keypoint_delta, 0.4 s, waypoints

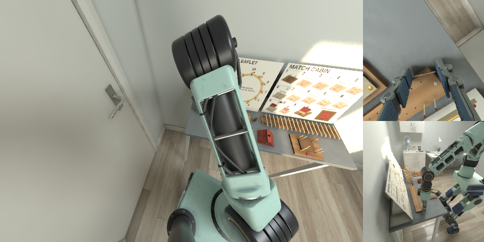R 130 613 475, 1 100 0, -80 1 60, 46. Camera 649, 0 84 54, 100 0 0

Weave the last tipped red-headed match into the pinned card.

R500492500496500503504500497
